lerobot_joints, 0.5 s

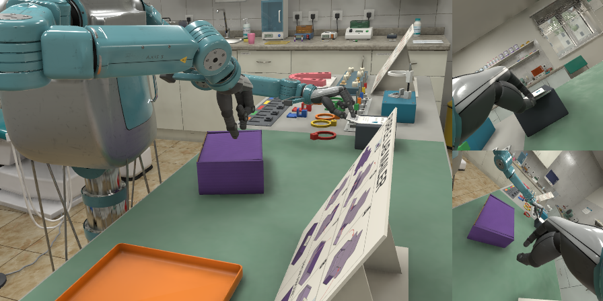R joints 84 73 -86 116 112 -46 -39, 418 -218 1041, 5 16 -99, 34 93 17, 10, tips 15 29 125, 15 65 126, 6 44 74. L joints 41 25 -22 50 125 -25 -85, 692 272 926, 60 -40 -69, -70 15 -70, 0, tips 15 -40 123, 16 -54 126, 6 -44 66. Torso joints 360. Base. Camera 534 -1053 1300, -16 93 -34, 99 15 -5
{"right_j1.pos": 83.6, "right_j2.pos": 73.0, "right_j3.pos": -85.5, "right_j4.pos": 116.1, "right_j5.pos": 111.8, "right_j6.pos": -45.7, "right_j7.pos": -39.0, "right_grip.pos": 11, "right_thumb_x.pos": 15.3, "right_thumb_y.pos": 28.8, "right_thumb_z.pos": 124.8, "right_index_x.pos": 15.4, "right_index_y.pos": 64.6, "right_index_z.pos": 125.6, "right_middle_x.pos": 6.4, "right_middle_y.pos": 43.7, "right_middle_z.pos": 74.4, "left_j1.pos": 41.1, "left_j2.pos": 25.1, "left_j3.pos": -22.0, "left_j4.pos": 49.5, "left_j5.pos": 125.1, "left_j6.pos": -25.4, "left_j7.pos": -84.8, "left_grip.pos": 0, "left_thumb_x.pos": 15.4, "left_thumb_y.pos": -40.3, "left_thumb_z.pos": 122.9, "left_index_x.pos": 16.2, "left_index_y.pos": -54.1, "left_index_z.pos": 125.7, "left_middle_x.pos": 6.2, "left_middle_y.pos": -44.0, "left_middle_z.pos": 66.1, "t1.pos": 360.4, "forward.pos": 0.0, "left.pos": 0.0, "turn_left.pos": 0.0}

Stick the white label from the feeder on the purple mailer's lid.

{"right_j1.pos": 83.6, "right_j2.pos": 73.0, "right_j3.pos": -85.5, "right_j4.pos": 116.1, "right_j5.pos": 111.9, "right_j6.pos": -45.7, "right_j7.pos": -39.0, "right_grip.pos": 11, "right_thumb_x.pos": 15.1, "right_thumb_y.pos": 28.9, "right_thumb_z.pos": 124.8, "right_index_x.pos": 15.4, "right_index_y.pos": 64.3, "right_index_z.pos": 125.6, "right_middle_x.pos": 6.3, "right_middle_y.pos": 43.9, "right_middle_z.pos": 74.4, "left_j1.pos": 44.2, "left_j2.pos": 33.3, "left_j3.pos": -33.1, "left_j4.pos": 60.2, "left_j5.pos": 121.5, "left_j6.pos": -17.9, "left_j7.pos": -67.7, "left_grip.pos": 0, "left_thumb_x.pos": 16.6, "left_thumb_y.pos": -49.0, "left_thumb_z.pos": 120.0, "left_index_x.pos": 19.1, "left_index_y.pos": -41.2, "left_index_z.pos": 120.3, "left_middle_x.pos": 6.3, "left_middle_y.pos": -45.0, "left_middle_z.pos": 62.5, "t1.pos": 360.2, "forward.pos": -0.2, "left.pos": -0.2, "turn_left.pos": 0.0}
